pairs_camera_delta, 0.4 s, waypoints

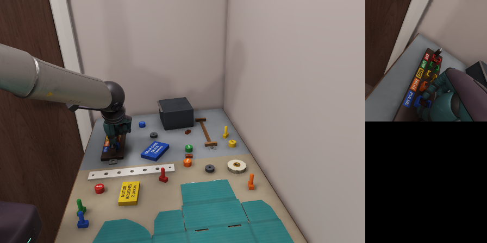R -217 72 882, -5 89 44, -8 -45 89, 5, tips 15 32 124, 15 61 125, 7 45 65, -10 42 58, -22 41 53. Base. Camera 483, -3 -89 -45

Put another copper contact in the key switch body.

position x=+6 y=-24 z=-12 rotation rx=+0.5 ry=+3.9 rz=+2.3 grip=+8 thumb thumb_x=+2 thumb_y=-8 thumb_z=+1 index index_x=+0 index_y=+0 index_z=+0 middle middle_x=+0 middle_y=+0 middle_z=+0 ring ring_x=+0 ring_y=-1 ring_z=+0 little little_x=+0 little_y=+0 little_z=+0 | base forward=+0 left=+0 turn_left=+0.0
